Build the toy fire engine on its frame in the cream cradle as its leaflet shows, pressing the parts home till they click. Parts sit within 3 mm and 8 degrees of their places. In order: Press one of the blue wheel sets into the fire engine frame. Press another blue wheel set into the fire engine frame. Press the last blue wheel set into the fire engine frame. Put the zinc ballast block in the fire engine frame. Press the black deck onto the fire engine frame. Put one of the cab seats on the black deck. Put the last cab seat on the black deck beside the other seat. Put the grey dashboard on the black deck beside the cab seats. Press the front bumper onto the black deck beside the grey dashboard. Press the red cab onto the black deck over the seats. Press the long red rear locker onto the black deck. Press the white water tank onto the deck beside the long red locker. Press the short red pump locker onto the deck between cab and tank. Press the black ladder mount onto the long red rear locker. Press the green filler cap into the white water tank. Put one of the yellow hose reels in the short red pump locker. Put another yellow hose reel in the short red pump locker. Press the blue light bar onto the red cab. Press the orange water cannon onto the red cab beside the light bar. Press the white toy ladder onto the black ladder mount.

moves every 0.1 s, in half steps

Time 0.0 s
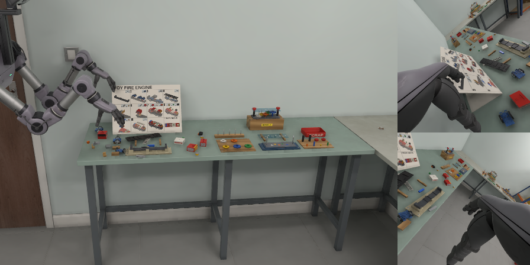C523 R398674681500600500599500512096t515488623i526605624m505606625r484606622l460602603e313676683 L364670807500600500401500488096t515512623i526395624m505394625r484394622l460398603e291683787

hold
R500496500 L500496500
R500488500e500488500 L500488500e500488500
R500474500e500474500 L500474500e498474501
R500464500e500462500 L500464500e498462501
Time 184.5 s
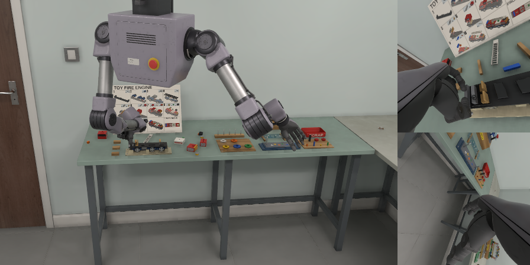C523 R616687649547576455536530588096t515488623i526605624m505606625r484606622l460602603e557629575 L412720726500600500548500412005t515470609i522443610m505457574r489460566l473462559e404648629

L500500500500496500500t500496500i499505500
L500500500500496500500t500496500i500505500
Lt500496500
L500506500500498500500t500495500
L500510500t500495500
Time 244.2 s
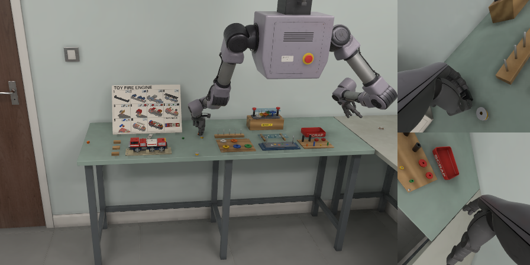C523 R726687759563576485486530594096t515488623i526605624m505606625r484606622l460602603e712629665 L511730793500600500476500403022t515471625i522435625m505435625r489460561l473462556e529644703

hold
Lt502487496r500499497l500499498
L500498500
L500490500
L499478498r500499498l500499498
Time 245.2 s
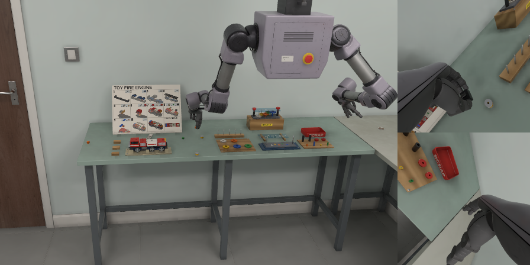C523 R726687759563576485486530594096t515488623i526605624m505606625r484606622l460602603e712629665 L506717787500600500480500402021t516471624i522435625m505435625r488458556l472460552e525649687

L420478411499486498500
L417484405498484499500
L419486407500484500500
L419488407500484500500
L419488407500484500500
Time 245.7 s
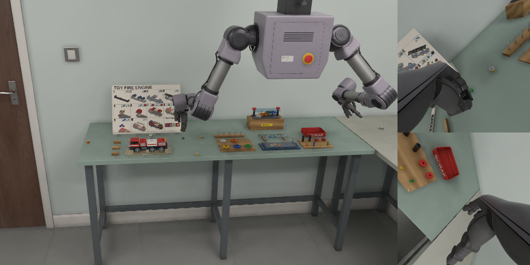C523 R726687759563576485486530594096t515488623i526605624m505606625r484606622l460602603e712629665 L483711760500600500495500400021t516471624i522435625m505435625r488458556l472460552e506646661

L417486405500484500500
L419488407500484500500
L423490412500484500500
L432492424500488500500
L456500448500492500500
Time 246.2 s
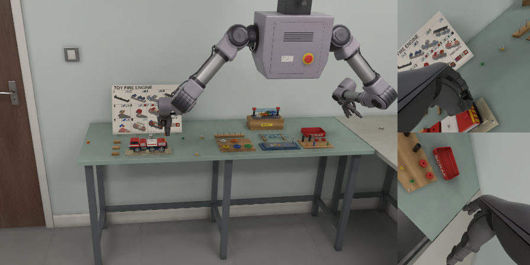C523 R726687759563576485486530594096t515488623i526605624m505606625r484606622l460602603e712629665 L463708737500600500509500400021t516471624i522435625m505435625r488458556l472460552e486628641

L475506472
L490508486500498500500
L493506491500498500500
L494504493498498501500
hold
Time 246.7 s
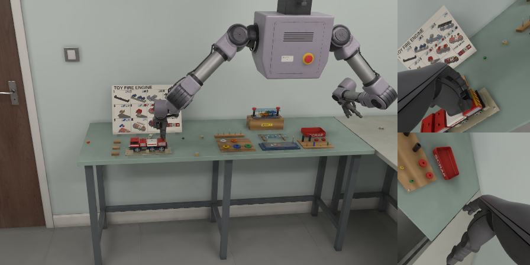C523 R726687759563576485486530594096t515488623i526605624m505606625r484606622l460602603e712629665 L459709732500600500512500401021t516471624i522435625m505435625r488458556l472460552e484625639

L498500501
hold
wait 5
L500502500500502500500
L500502500500504500500
L500500500500504500500
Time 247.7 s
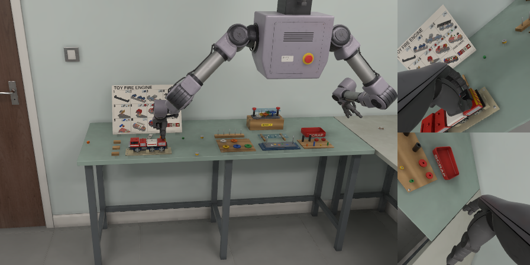C523 R726687759563576485486530594096t515488623i526605624m505606625r484606622l460602603e712629665 L458710732500600500511500401021t516471624i522435625m505435625r488458556l472460552e484625639

L499500502500504500500
L501506502
L500512500t500488497r500499500l500499499
L500514500
L500512500
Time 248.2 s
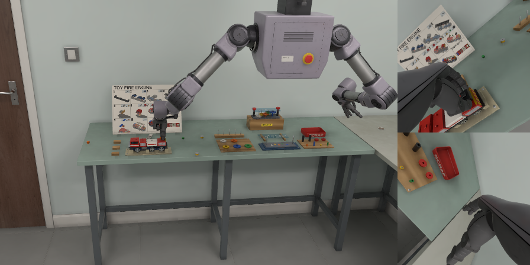C523 R726687759563576485486530594096t515488623i526605624m505606625r484606622l460602603e712629665 L458711732500600500509500400021t515471624i522435625m505435625r488457556l472460551e485627640

hold
L500502500
hold
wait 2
L499506498t503476491i499512496m500512495r500501501l500501501
L499510498t505461482i498520493m500519491r500501502
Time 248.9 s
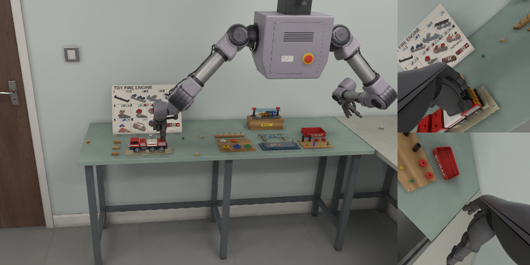C523 R726687759563576485486530594096t515488623i526605624m505606625r484606622l460602603e712629665 L458713732500600500509500400020t515471624i522436625m505436625r488457556l472460551e486627640

L501516498t506455476i498523491m500522489r500500501
L501522496m500522489
L502526493r500499499l500499499
L502530493
hold
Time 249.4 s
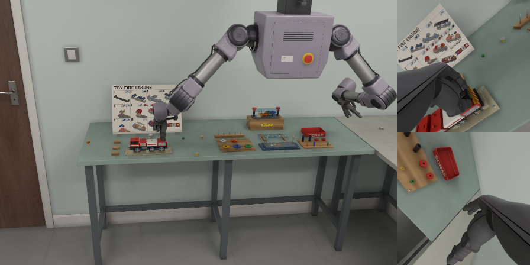C523 R726687759563576485486530594096t515488623i526605624m505606625r484606622l460602603e712629665 L458713732500600500509500400019t515471624i522437625m505437624r488457556l472460551e487628641

L502528493
hold
hold
L502512493t505461482i498519493m500518492
L501500496t504466486i499516495m500515494
L501496498t503469488i499514495m500514495
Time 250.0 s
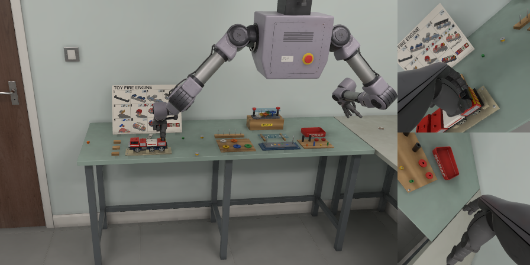C523 R726687759563576485487530594096t515488623i526605624m505606625r484606622l460602603e712630665 L458713732500600500509500400020t515471624i522436625m505436625r488457556l472459551e486628641

L501494498t503472490i499513496m500513495
Lt503474491i499513496m500513495
L500496500t503475491i499512496m500512495
Lt503476492
Lt503477492i499511496
Li499511497
Li499510497m500511496
Lt502478493
hold
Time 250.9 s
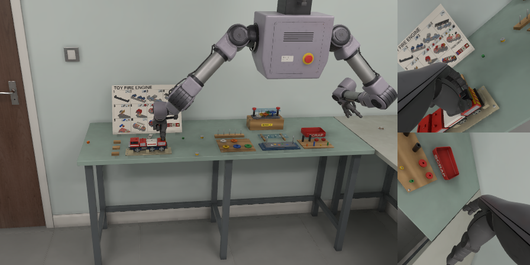C523 R726687759563576485486530594096t515488623i526605624m505606625r484606622l460602603e712629665 L458712732500600500509500400021t515471624i522436625m505436625r488457556l472459551e485627640

Lt502484495i499508498m500508497
L500502500t501494499i500503500m500503499
L500504500t500500499i500499500m500499500
L500504500t500501500
L500502500i500499500m500499500
Lt500501500i500499500m500499500
L500500500t500502500i500497500m500497500
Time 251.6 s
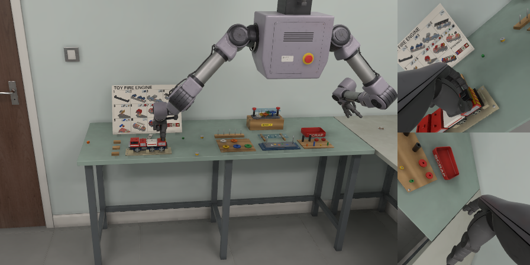C523 R726687759563576485486530594096t515488623i526605624m505606625r484606622l460602603e712629665 L458713732500600500509500400025t515474624i522434625m505434625r488457556l472459551e486628641

L500488500t500505500i501494500m500495500r500501503l500501502
L500474500t500504500i500495500r500502506l501502505
L500466500i500498500m500497500r500503507l501503505
L500468500r500502506l500502506
L500480500r500501504
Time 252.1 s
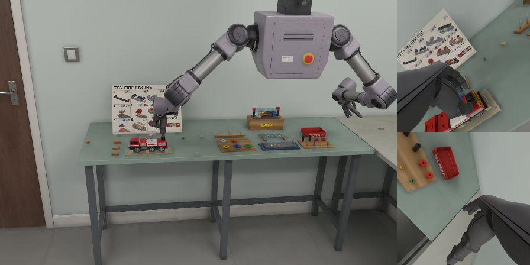C523 R726687759563576485486530594096t515488623i526605624m505606625r484606622l460602603e712629665 L458706732500600500509500400034t515478624i523429625m505429625r489460564l473463557e482623638

Ll500500503
hold
Lt500499500r500500501
Li500499500
Lt500503501i500495501m500504498
Lt500514502i502484502m500517487
Lt500526501i502474501m500527468
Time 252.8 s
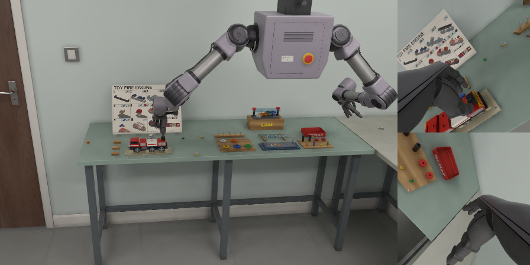C523 R726687759563576485486530594096t515488623i526605624m505606625r484606622l460602603e712629665 L458706732500600500509500400036t515479625i523426626m505431624r489460566l473462559e481622638

Lt500529498i502473498m500522458
Lt501522497i502482497m500509467
Lt500511497m500500481
Lm500500492
Lm500501495
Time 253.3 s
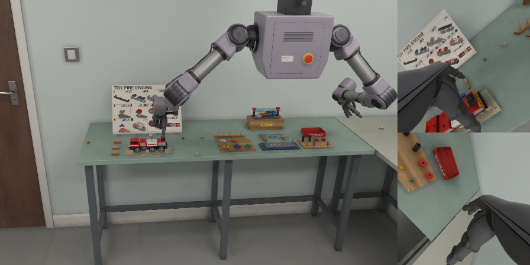C523 R726687759563576485486530594096t515488623i526605624m505606625r484606622l460602603e712629665 L458706732500600500509500400071t515511623i526396625m505455577r489460566l473462559e481622638

Lt500501500m500501498
hold
L501498502t500492501i499506501
L505492509500498500500t500488502i499509501
L512490521500496500500t500486501i499511500
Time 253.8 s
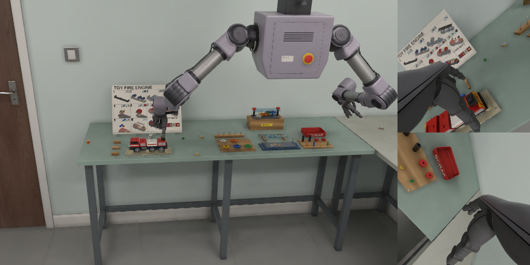C523 R726687759563576485486530594096t515488623i526605624m505606625r484606622l460602603e712629665 L459705733500600499510499400064t515507624i525401626m505456574r489460566l473462559e481622638

L522498541500492500500t500490501i499510499
L534510559500490500500t500494500i499510494
L542518573500488500500i499510490
L547524582502486501500t500499496i499510486
L549526584501484502500t500496493i499510490
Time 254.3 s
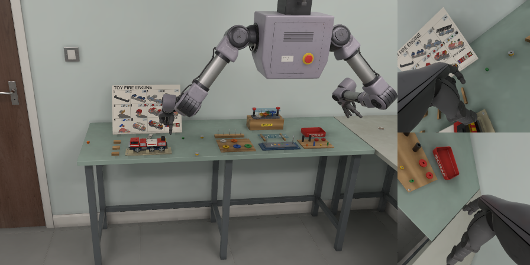C523 R726687759563576485487530594096t515488623i526605624m505606625r484606622l460602603e712630665 L467708749500600500519500402043t515496624i524419616m505456574r489460566l473462559e496639650

L549526584500484500500t500492489i499510494
L547528584500484500500t500491486i499510498
L544534581501486502500t500490489i499506499
L544544575501486502500t500490494i499504500
L536554560501490502500t500490498
